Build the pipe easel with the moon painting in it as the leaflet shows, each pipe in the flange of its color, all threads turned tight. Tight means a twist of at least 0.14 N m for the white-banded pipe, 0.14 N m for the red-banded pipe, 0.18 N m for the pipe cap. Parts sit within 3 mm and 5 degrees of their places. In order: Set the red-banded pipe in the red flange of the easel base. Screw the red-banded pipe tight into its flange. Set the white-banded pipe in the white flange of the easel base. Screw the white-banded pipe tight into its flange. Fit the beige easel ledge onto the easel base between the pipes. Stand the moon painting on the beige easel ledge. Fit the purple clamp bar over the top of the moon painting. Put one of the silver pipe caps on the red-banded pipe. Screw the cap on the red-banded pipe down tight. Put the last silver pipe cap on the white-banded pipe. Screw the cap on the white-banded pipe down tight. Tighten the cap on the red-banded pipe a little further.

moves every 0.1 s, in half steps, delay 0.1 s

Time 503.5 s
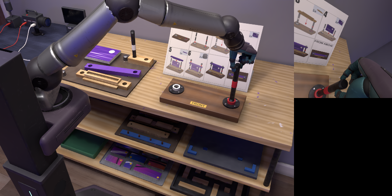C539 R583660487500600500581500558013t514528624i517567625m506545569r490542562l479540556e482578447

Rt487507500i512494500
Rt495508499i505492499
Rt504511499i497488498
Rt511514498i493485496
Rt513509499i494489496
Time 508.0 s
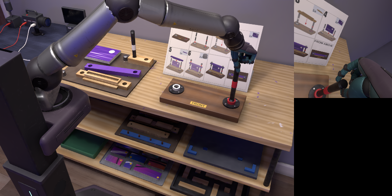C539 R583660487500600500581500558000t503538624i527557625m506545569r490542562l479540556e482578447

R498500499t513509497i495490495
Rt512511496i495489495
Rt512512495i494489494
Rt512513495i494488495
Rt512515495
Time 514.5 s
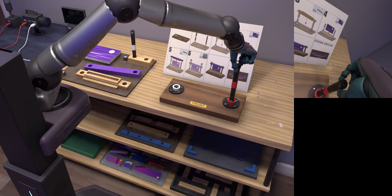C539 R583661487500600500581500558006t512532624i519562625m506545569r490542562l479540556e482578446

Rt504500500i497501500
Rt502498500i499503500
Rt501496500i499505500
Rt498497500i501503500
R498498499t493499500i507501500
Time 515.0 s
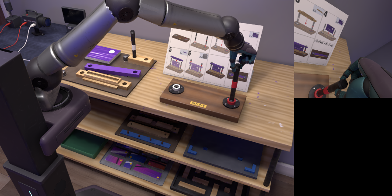C539 R583660487500600500581500558012t517529624i515566625m506545569r490542562l479540556e482578447

Rt487503500i512497500
Rt486507500i513494500
Rt491508499i508493499
Rt501510499i500490498
Rt509513498i494487496
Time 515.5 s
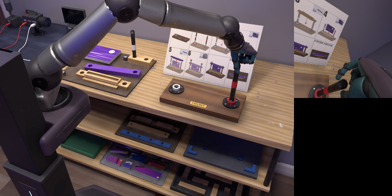C539 R583661487500600500581500558003t501535624i530560625m506545569r490542562l479540556e482578447

Rt512514498i493486496
Rt513509499i495490497
Rt513509498i495490496
Rt513509497
Rt513511496i494489495
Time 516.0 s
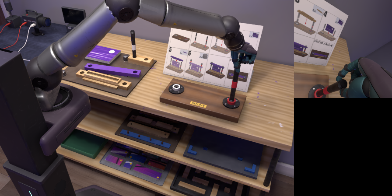C539 R583660487500600500581500558001t505536624i526559625m506545569r490542562l479540556e482578447

Rt513512496i494488495
Rt513513495
Ri496487495
Rt511516494i497486495
hold
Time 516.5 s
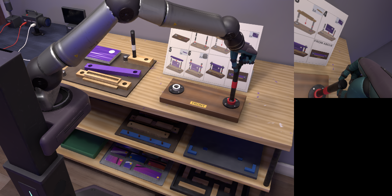C539 R583661487500600500581500558006t512532624i518562625m506545569r490542562l479540556e482578447

Rt504499500i498502500
Rt502496500i499505500
Rt500496500i500505500
Rt495498499i505503499
Rt489502500i511499500
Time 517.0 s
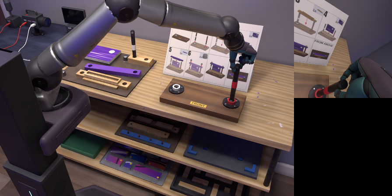C539 R583661487500600500581500558013t516528624i515566625m506545569r490542562l479540556e482578447

Rt485506500i513495500
Rt489508500i510493500
Rt497509499i503491499
Rt506512498i496488497
Rt511514497i493486495
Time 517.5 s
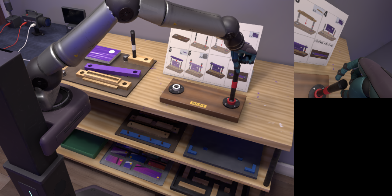C539 R583661487500600500581500558000t502536624i529558625m506545569r490542562l479540556e482578447

Rt513509499i494490497
hold
Rt513509498i495490496
R498500499t512510496i494489495
Rt513512495
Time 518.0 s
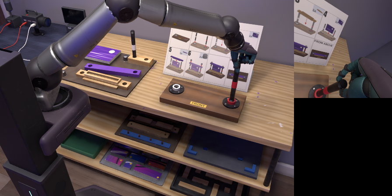C539 R583660487500600500581500558001t506536624i526559625m506545569r490542562l479540556e482578447

R496500499t513513495i495488495
Ri495487495
Rt511516495
Rt510516494
Rt504500499i498501500
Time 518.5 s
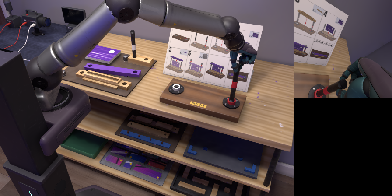C539 R583661487500600500581500558006t513532624i516562625m506545569r490542562l479540556e482578447

Rt503497499i499504500
Rt502496500i499505500
Rt498497500i502504500
Rt491500500i508501500
Rt486504500i513496500
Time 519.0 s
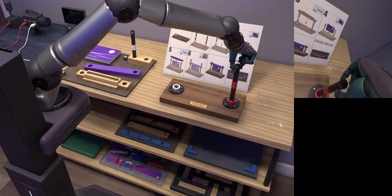C539 R583661487500600500581500558013t515528624i516567625m506545569r490542562l479540556e482578447

Rt486507500i513493500
Rt494508500i507492499
Rt503511499i499490498
Rt510514498i493486496
Rt511514497i493486495
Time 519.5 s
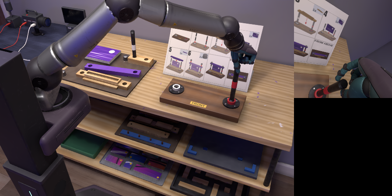C539 R583661487500600500581500558000t503537624i529557624m506545569r490542562l479540556e482578447

Rt512509498i494490496
Rt513509498
Rt513509497i494490495
Rt513511496
Rt513513495i495488495
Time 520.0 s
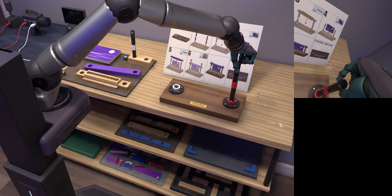C539 R583661487500600500581500558003t507535624i524559625m506545569r490542562l479540556e482578447

Ri495487495
Rt511515495i495487495
Rt511516494i497486495
hold
Rt503498499i499503500
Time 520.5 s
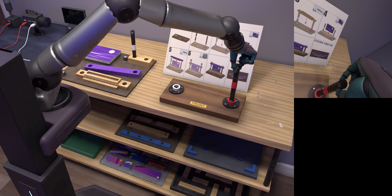C539 R583661487500600500581500558007t515532624i516562625m506545569r490542562l479540556e482578447

Rt501496500i498505500
Rt499496500i500505500
Rt494498500i506502500
Rt488502500i511498500
Rt485506500i513494500
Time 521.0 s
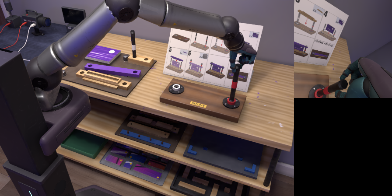C539 R583661487500600500581500558013t513528624i519567625m506545569r490542562l479540556e482578447

Rt490508500i509493500
Rt499510499i502491498
Rt508513498i495487496
Rt512514497i493485495
Rt513509499i494490497
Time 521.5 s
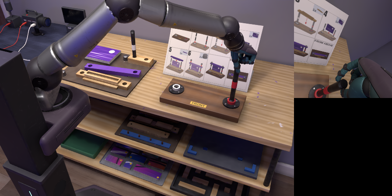C539 R583661487500600500581500558000t503538624i528557624m506545569r490542562l479540556e482578447

Rt512508498
Rt513509498i494490496
Rt512511496i494489495
Rt512512496
Rt512514495i495488495
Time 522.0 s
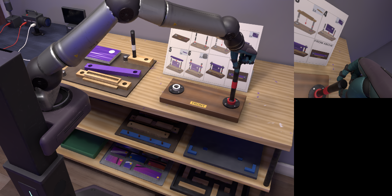C539 R583661487500600500581500558003t507534624i523560625m506545569r490542562l479540556e482578447

Rt512515494i496487494
Ri496486494
Rt510517494
Rt504499499i498501500
Rt502496499i500505500
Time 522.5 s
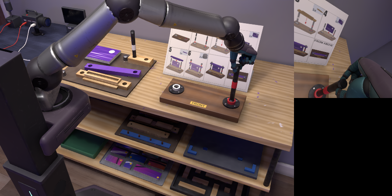C539 R583661487500600500581500558007t516532624i515562625m506545569r490542562l479540556e482578446

R496498501i499505500
Rt496498500i503503500
Rt490501500i509500500
Rt485505500i513495500
Rt487507500i512493500
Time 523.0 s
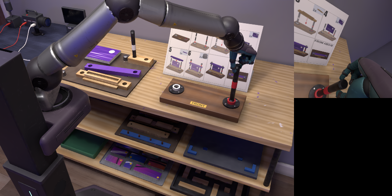C539 R583661487500600500581500558012t510529624i521566625m506545569r490542562l479540556e482578447

Rt495508500i505492499
Rt505511499i498489498
R498498499t511514498i493486496
Rt513509499i494489497
Ri494490496
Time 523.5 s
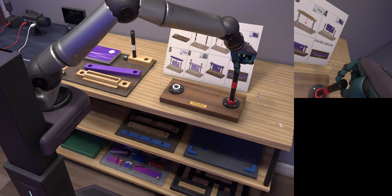C539 R583661487500600500581500558000t504537624i527557625m506545569r490542562l479540556e482578447

Rt512509498
Rt512511497i494489495
Rt512512496
Rt513513495i495488495
Ri495487494
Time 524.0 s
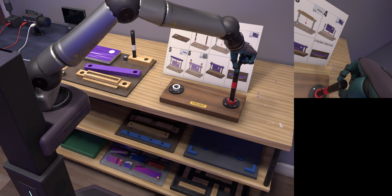C539 R583661487500600500581500558004t508534624i523560625m506545569r490542562l479540556e482578447

Rt512516494
Ri498486495
Rt504501499i498501500
Rt502498499i499503500
Rt501496500i498505500
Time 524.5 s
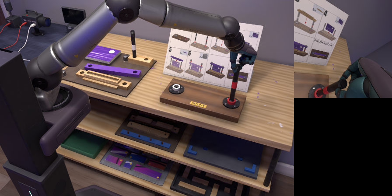C539 R583661487500600500581500558008t516531624i516563625m506545569r490542562l479540556e482578447

Rt499497500i501504500
Rt493499500i507502500
Rt487503500i512497500
Rt486507500i513494500
Rt491508499i508492499
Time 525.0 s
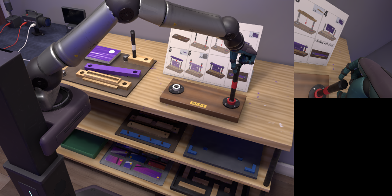C539 R583661487500600500581500558011t507529624i524565625m506545569r490542562l479540556e482578447

Rt501511499i500490498
Rt509513498i494487496
Rt512514498i493486496
Rt513509499i495490497
Rt513509498i495490496
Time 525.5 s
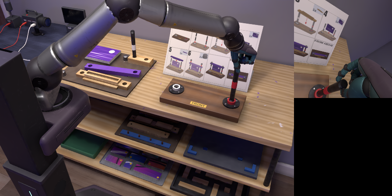C539 R583661487500600500581500558000t504538624i527557625m506545569r490542562l479540556e482578447

Ri494490495
Rt512511496i494489495
Rt512512495i494488495
Rt512514495
Rt512515494i496487495
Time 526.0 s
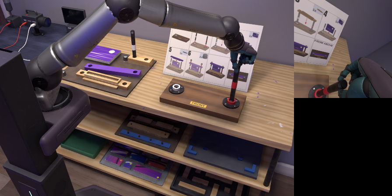C539 R583661487500600500581500558005t509533624i521561625m506545569r490542562l479540556e482578447

hold
Rt509517494
Rt503499499i498502500
R496498501t502496499i499505500
Rt500496500i499505500
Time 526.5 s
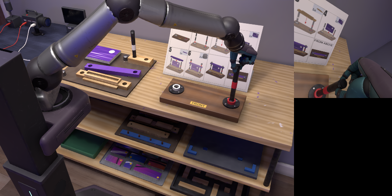C539 R583661487500600500581500558009t516530624i516563625m506545569r490542562l479540556e482578446

Rt495498500i504503500
Rt489502500i510499500
Rt486506500i514495500
Rt489508500i511493500
Rt497509500i503492499
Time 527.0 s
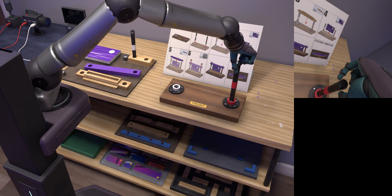C539 R583661487500600500581500558008t504531624i527564625m506545569r490542562l479540556e482578447

Rt506512499i496488497
Rt511514497i492485495
Rt513509499i494489497
Rt513509498i495490496
Ri495490496
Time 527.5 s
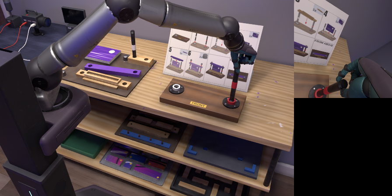C539 R583661487500600500581500558000t504537624i526558625m506545569r490542562l479540556e482578447

Rt513511496i495489495
Ri494488495
Rt512513495
Rt511515494i495487494
Rt511516494
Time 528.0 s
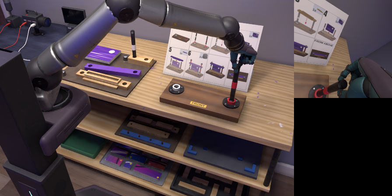C539 R583661487500600500581500558006t510532624i521561625m506545569r490542562l479540556e482578447

hold
Rt503500499i498501500
Rt502497499i499504500
Rt501496499i499505500
Rt498497500i502504500
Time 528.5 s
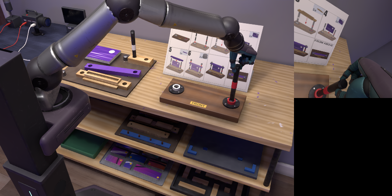C539 R583661487500600500581500558010t516529624i515565625m506545569r490542562l479540556e482578447

Rt491500500i508501500
Rt486504500i512496500
Rt486507500i512493500
Rt493508500i506492500
Rt503511499i499490498
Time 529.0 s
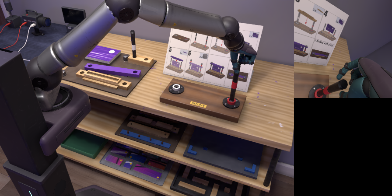C539 R583661487500600500581500558007t502532624i529562625m506545569r490542562l479540556e482578447

Rt511514498i494486496
Rt511514497i493486495
Rt512509499i494490497
Rt513509498i495490496
Ri495490495
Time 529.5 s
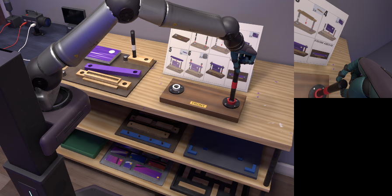C539 R583661487500600500581500558000t504537624i526558625m506545569r490542562l479540556e482578447

Rt513511496i495489495
R496500499t513512495i494488494
Rt513513495
Rt512515495i496486495
Rt510516494
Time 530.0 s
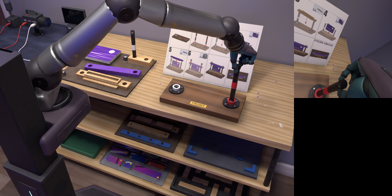C539 R583661487500600500581500558006t511533624i519562625m506545569r490542562l479540556e482578447

hold
Rt503498500i499502500
Rt501495500i499505500
Rt499496500i500505500
Rt494498500i506502500
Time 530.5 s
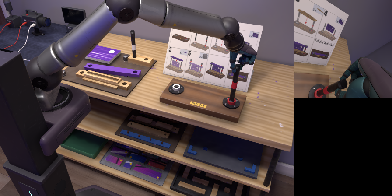C539 R583661487500600500581500558011t517529624i515565625m506545569r490542562l479540556e482578446

Rt488502500i511498500
Rt486506500i514494500
Rt490508499i509493499
Rt499510499i502491498
Rt508513498i495487497
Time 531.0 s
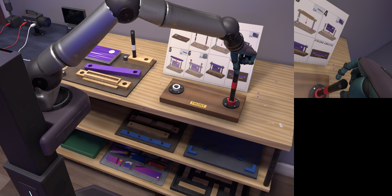C539 R583661487500600500581500558004t501534624i530561625m506545569r490542562l479540556e482578447

Rt511514498i492485496
Rt512509499i494489497
Rt512509498
Rt513510497i495490495
Rt513511497
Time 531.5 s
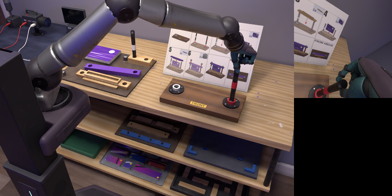C539 R583661487500600500581500558001t505536624i526558625m506545569r490542562l479540556e482578447

Rt513512496i494489495
Rt513513495i495488495
Ri495487494
Rt511516494
Ri498485495
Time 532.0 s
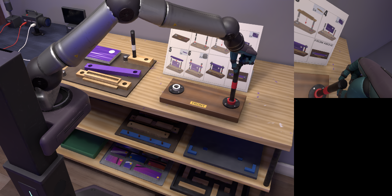C539 R583661487500600500581500558006t512532624i518562625m506545569r490542562l479540556e482578447

Rt504499499i498501500
Rt502496499i498504500
Rt501496500i499505500
Rt496497500i503503500
Rt490501500i509500500
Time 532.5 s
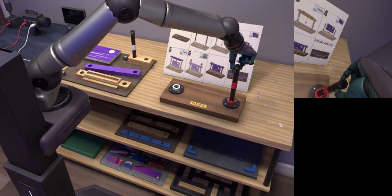C539 R583661487500600500581500558012t517528624i515566625m506545569r490542562l479540556e482578447

Rt485505500i513495500
Rt487507500i512493500
Rt495509500i505492499
Rt505512499i498489498
Rt511514498i493486496
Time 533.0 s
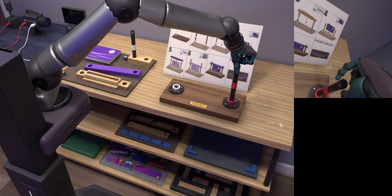C539 R583661487500600500581500558001t501536624i529559625m506545569r490542562l479540556e482578447

Rt513509499
Ri494490496
Rt513509498
Rt513510496i495489495
Ri494489495
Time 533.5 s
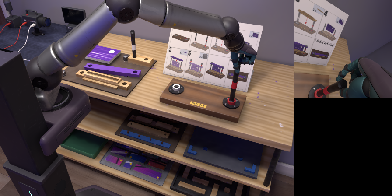C539 R583661487500600500581500558001t505536625i526559625m506545569r490542562l479540556e482578447

Rt513512495i494488494
Rt513514495
R496498499i496486494
Rt510516494i498485495
Rt504500499i497501500
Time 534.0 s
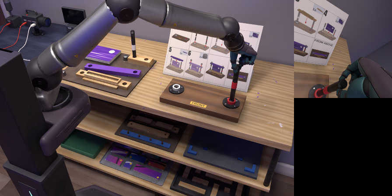C539 R583661487500600500581500558006t513532624i517562625m506545569r490542562l479540556e482578446

Rt503497499i500503500
Rt502496500i499505500
Rt499497500i501503500
Rt493499500i507501500
Rt487503500i512497500
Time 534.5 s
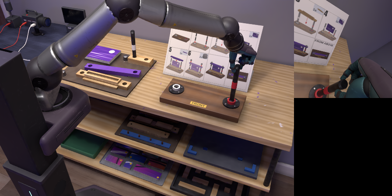C539 R583661487500600500581500558013t516528624i516567625m506545569r490542562l479540556e482578447

Rt486507500i513494500
Rt491508500i508493500
Rt501510499i500490498
Rt509513498i494487496
Rt512514497i493486495
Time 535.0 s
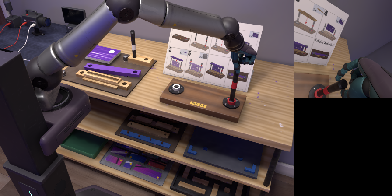C539 R583661487500600500581500558000t503537624i529558624m506545569r490542562l479540556e482578447

Rt512509499i494490497
Rt513509498
Ri495490496
Rt514510497i495489495
Rt514511496i494488495
